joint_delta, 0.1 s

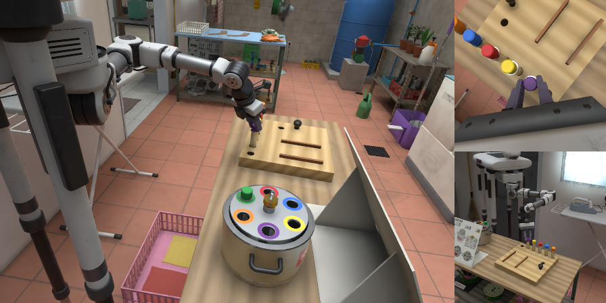R joints -42 94 92 118 113 73 -64, 758 -152 124, 46 -13 -88, -27 -96 0, 26. Torso joints 637. Base. Camera -50 -595 570, 70 48 -52, 60 -80 7

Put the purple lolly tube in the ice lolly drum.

R497519471499466512515490 B500500500
